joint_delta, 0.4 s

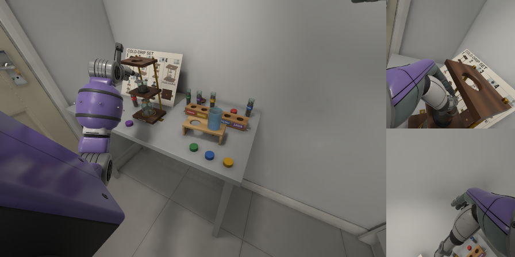R joints 131 21 -58 135 -150 94 -30, 443 92 484, 44 89 -14, 89 -43 15, 96, tips 15 -12 123, 21 106 124, 4 106 125, -13 107 122. L joints 51 42 41 97 11 -69 81, 502 684 233, 87 13 -47, 15 -99 -1, 2, tips 15 -33 124, 16 -55 126, 6 -45 63, -10 -43 56. Torso joints 317. Base. Camera 180 57 449, 58 52 -63, 66 -75 0

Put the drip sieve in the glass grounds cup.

L517495477468484528507498t503488497i502512496m500500500r500501501
